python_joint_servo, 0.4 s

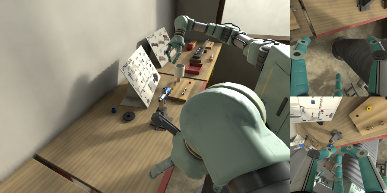R joints 84 81 -71 78 -93 113 -40, 437 -477 253, 16 60 -78, -98 -1 -21, 14, tips 0 -15 147, 13 7 147, -13 8 147. L joints 106 69 -80 131 -95 99 -55, 357 228 291, 10 -37 -92, -2 -93 37, 142, tips 0 82 147, 71 -41 147, -71 -41 147. Torso joints 406. Base. Camera 383 470 644, 20 -80 -57, -98 -21 -6
right.servo_j([1.469, 1.414, -1.242, 1.364, -1.625, 1.978, -0.701])
right.gripper.move(0.014)
right.move_thumb(0.000, -0.015, 0.147)
right.move_index(0.013, 0.007, 0.147)
right.move_middle(-0.013, 0.008, 0.147)
left.servo_j([1.856, 1.201, -1.402, 2.281, -1.662, 1.721, -0.956])
left.gripper.move(0.142)
left.move_thumb(0.000, 0.082, 0.147)
left.move_index(0.071, -0.041, 0.147)
left.move_middle(-0.071, -0.041, 0.147)
torso.move(0.406)
base.move(0.000, 0.000, 0.000)

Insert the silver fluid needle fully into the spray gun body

right.servo_j([1.419, 1.504, -1.284, 1.573, -1.772, 1.898, -1.579])
right.move_index(0.014, 0.008, 0.147)
right.move_middle(-0.014, 0.007, 0.147)
